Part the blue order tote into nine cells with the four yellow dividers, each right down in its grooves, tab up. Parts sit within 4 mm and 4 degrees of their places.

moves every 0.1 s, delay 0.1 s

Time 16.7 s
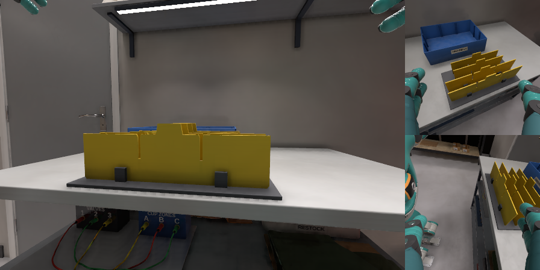C504 R549472284418552524515480597126t500425646i512574647m488574647e622505239 L442449320547555570583500444126t500575645i512426647m488426647e366471269

hold
R500496500e504493495 L500496499
R500488499501500500500e508479488 L499488498501500500500e501492502
R500479498e510466482 L499479497e501484501
R500473498501500499500e508460482 L499473498501500499500e500477499
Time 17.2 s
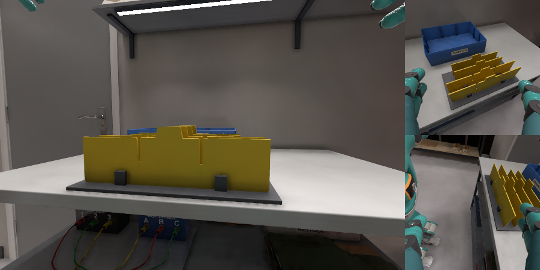C504 R549471283418552524515479597126t500425646i512574647m488574647e625500235 L441448318547554570583500444126t500575645i512426647m488426647e366472269

R499470498501500499500e505459485 L499470498e499472496
R499474499e502465486 L499474499501500500500e499474494
R500480500e499472486 L499479499e498477492
R501482501e497474485 L500481500e497477491
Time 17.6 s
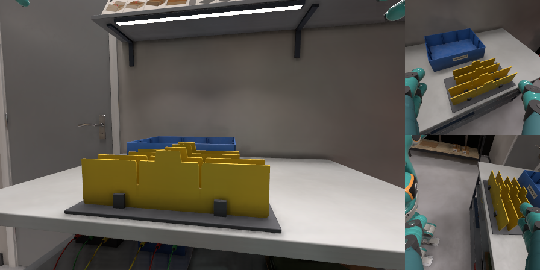C504 R548471281418552525515478596126t500425646i512574647m488574647e625497227 L441448316547553571583500444126t500575645i512426647m488426647e365473265

R501486501e496476484 L500486502499499500500e496477488
R501496503498500501500e495483485 L501495504498500501500e496483489
R501505503 L501504505498500501500e499494496
L501504504
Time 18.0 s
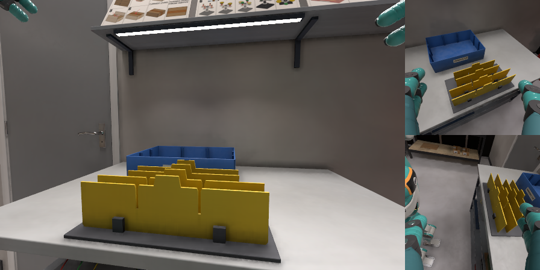C504 R548478281418552524515479597126t500425646i512574647m488574647e623500221 L441455317547554570583500444126t500575645i512426647m488426647e363476261

hold
hold
hold
R500499500 L502502501500502500500t500492500i500508500m500508500
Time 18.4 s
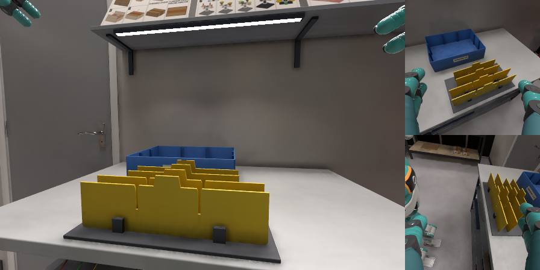C504 R548478281418552524515480597126t500425646i512574647m488574647e624500221 L441455317547554570583500444126t500575645i512426647m488426647e363476261

L505506503499504501500t500488500i500512500m500512500
L507509506499505502500t500489500i500511500m500511500
L508510507500506503500t500492500i500511500m500511500
L509513508500508503500t500493500i500511500m500511500
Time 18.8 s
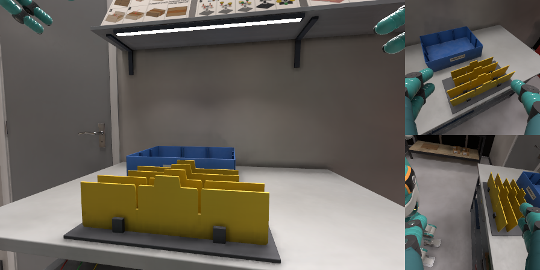C504 R548478282418552524515480597126t500425646i512574647m488574647e624500221 L444459320550556566579501438105t500562646i512440647m488440647e364476261

L511516509499510503500t500494500i500511500m500511500
L512518510499511504500t500494500i500511500m500511500
L513518511499511504500t500494500i500511500m500511500
L514518511499511504500t500493500i500511500m500511500
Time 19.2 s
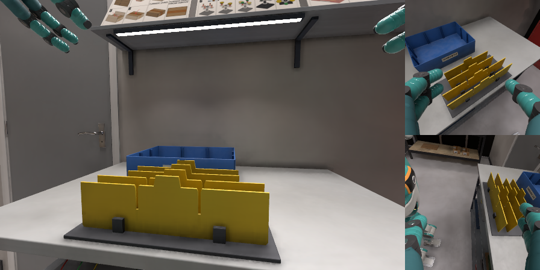C504 R548478282418552524515480597126t500425646i512574647m488574647e624500221 L449466324557560556568504427083t500554646i512454647m488454647e364476262

L514519510499511504500t500492500i500511500m500511500
L514520510499511504500t500491500i500512500m500512500
L514520510499511504500t500491500i500512500m500512500
L514520509499511504500t500491500i500511500m500511500
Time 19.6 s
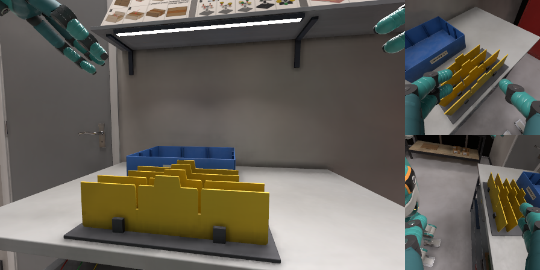C504 R548478282418552524515479597126t500425646i512574647m488574647e624500221 L455475328561565545554507416059t500544646i512468647m488468647e365471264

L513521509499511503500t500490500i500506500m500506500e505490508
L513522508499511503500t500489500i500504500m500504500e506494511
Re500500499 L513522508499511504500t500488500e508499514
L513522508499510504500t500493498i500507498m500507498
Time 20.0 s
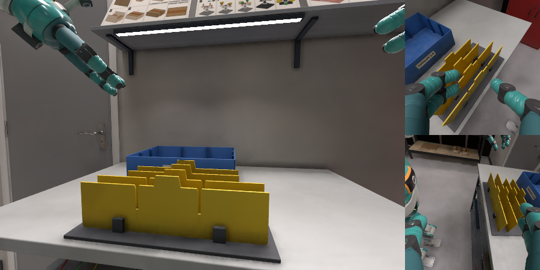C504 R548478282418552524515479597126t500425646i512574647m488574647e624500221 L462485331564569533539508408039t500531646i512474647m488474647e368468268

L514523508499510504500t500496500i500501500m500501500
L514525507499511504500t500498500i500499500m500499500
L514525507499511504500
L515525506499511504500
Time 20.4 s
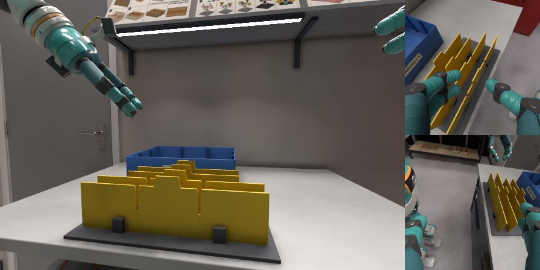C504 R548478282418552524515480597126t500425646i512574647m488574647e624500221 L468496334564573522523508403034t500527646i512476647m488476647e374477278

L515525505499511504500
L515525505499511504500
L514525505499510504500
L514524505499510503500
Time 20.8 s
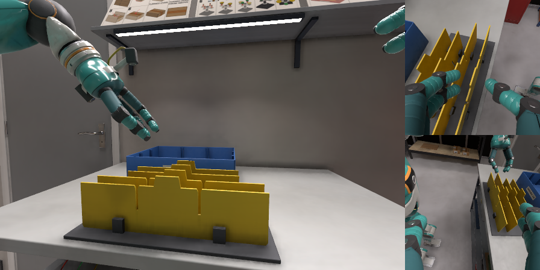C504 R548478282418552524515479597126t500425646i512574647m488574647e624500221 L474507336563577510506508400034t500526646i512475647m488475647e382485286

L512522504499509503500
L511518503500507503500
L509515502500506503500
L507511502500505502500
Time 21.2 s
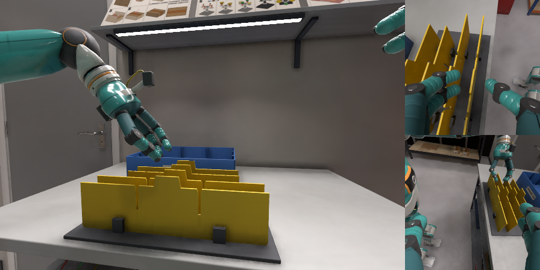C504 R548478282418552524515479597126t500425646i512574647m488574647e624500221 L479514337560580503495507400034t500526646i512475647m488475647e387489290

L504509502499504501500
L502504501
L501501500
hold
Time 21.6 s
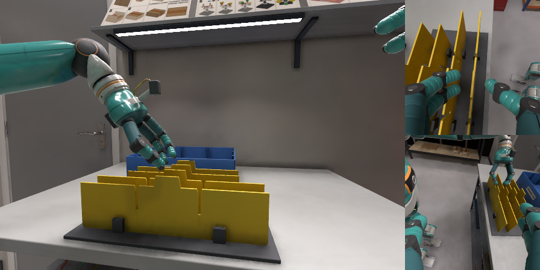C504 R548478282418552524515479597126t500425646i512574647m488574647e624500221 L481517338559580499490506401034t500526646i512475647m488475647e390491292

hold
L502506499t500495500i500505500m500505500
L504512498500501500500
L504518498t500495500i500505500m500505500
L502522499500501500500t500495500i500505500m500505500
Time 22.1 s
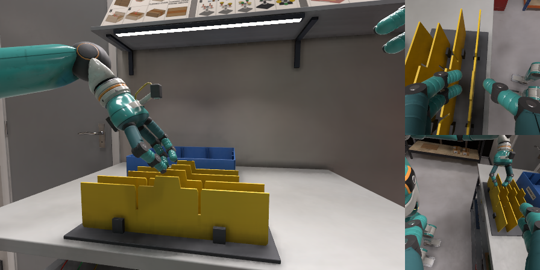C504 R548478282418552524515479597126t500425646i512574647m488574647e624500221 L482521337559580498489506401026t500522646i512479647m488479647e390494292

L501521500t500495500i500505500m500505500
L500516500t500495500i500505500m500505500
L500511500t500495500i500505500m500505500
L500507500t500495500i500505500m500505500
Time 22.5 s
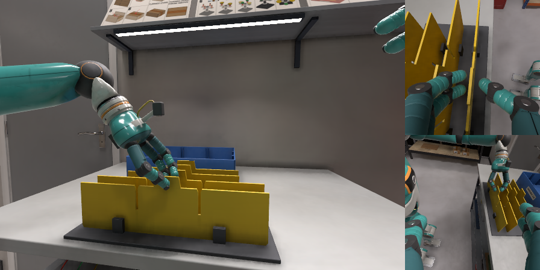C504 R548478282418552524515479597126t500425646i512574647m488574647e624500221 L482529337559580498489506401014t500516646i512485647m488485647e390497291

Lt500495500i500505500m500505500
L500501500t500495500i500505500m500505500
Lt500495500i500505500m500505500
Lt500495500i500505500m500505500
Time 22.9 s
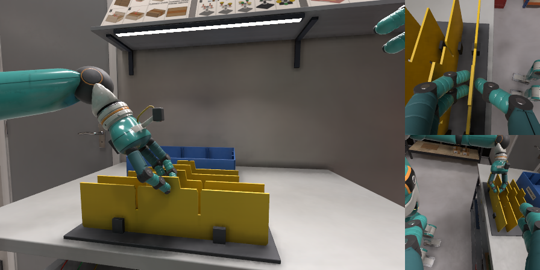C504 R548478282418552524515479597126t500425646i512574647m488574647e624500221 L482530337559580498489506401003t500510646i512490647m488490647e390497291

Lt500495497i500504498m500504498
Lt500484491i500512494m500513494
Lt500474483i500520488m500521488
Lt500471481i500522487m500523487
L500498500i500522488
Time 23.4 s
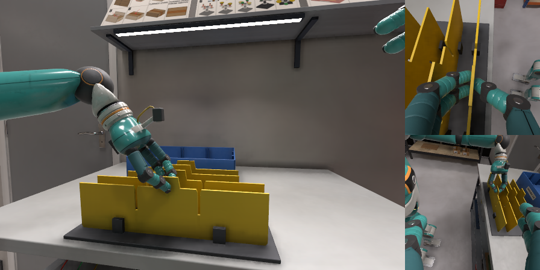C504 R548478282418552524515479597126t500425646i512574647m488574647e624500221 L482530337559580498489506401000t500508645i512493646m488493646e390497291

L500489500
L500478500
L500466500
L500458499
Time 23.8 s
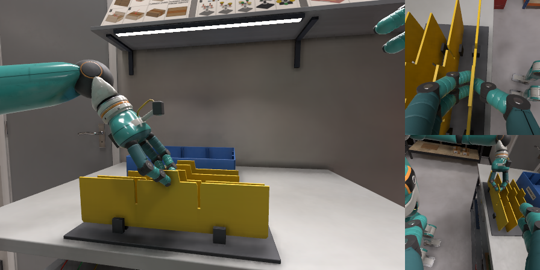C504 R548478282418552524515479597126t500425646i512574647m488574647e624500221 L482524337559580498489506401000t500507644i512493646m488493646e391494292

L500451500
L500449500
L500452500e506475508
L500457500
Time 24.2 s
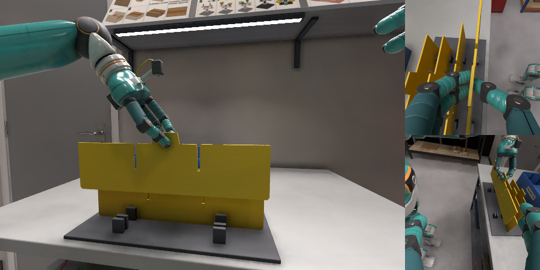C504 R548478282418552524515479597126t500425646i512574647m488574647e624500221 L482503337559581498489506401000t500507644i512493646m488493646e393484296

L500467500
L500477499
L500489500
L500496500
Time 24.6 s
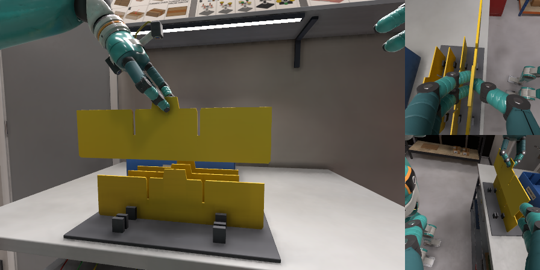C504 R548478282418552524515479597126t500425646i512574647m488574647e624499221 L482490337559581498489506401000t500507644i512493646m488493646e395479298

hold
hold
hold
B500502499
B500504496
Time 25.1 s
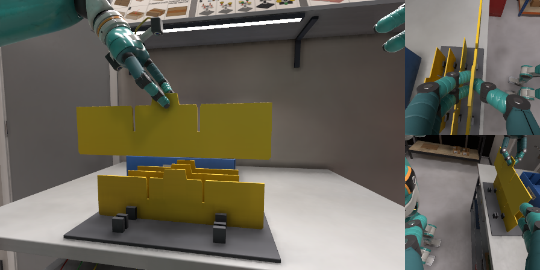C504 R548478282418552524515479597126t500425646i512574647m488574647e624499221 L482490337559581498489506401000t500507644i512493646m488493646e395479298

B500507493
B500511490
B501514487
B501517485
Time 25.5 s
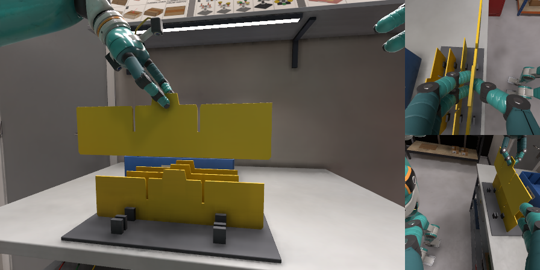C504 R548478282418552524515479597126t500425646i512574647m488574647e623499221 L482490337559581498489506401000t500507644i512493646m488493646e395479299

B501520482
Lt500473483m500523487 B501522480
B501525477
B501527475
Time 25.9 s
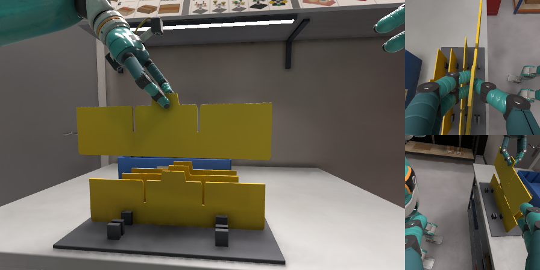C504 R548478282418552524515479597126t500425646i512574647m488574647e624499222 L482490337559581498489506401000t500507644i512493646m488493646e395479298

B501529473
B502531472
B502534470
B502535468
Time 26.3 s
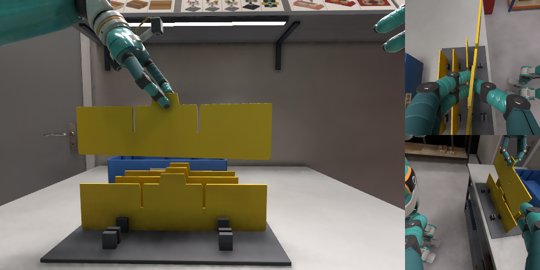C504 R548478282418552524515479597126t500425646i512574647m488574647e622500221 L482490337559581498489506401000t500507644i512493646m488493646e394479300

B502536466
B502537466
B502538465
B502539464
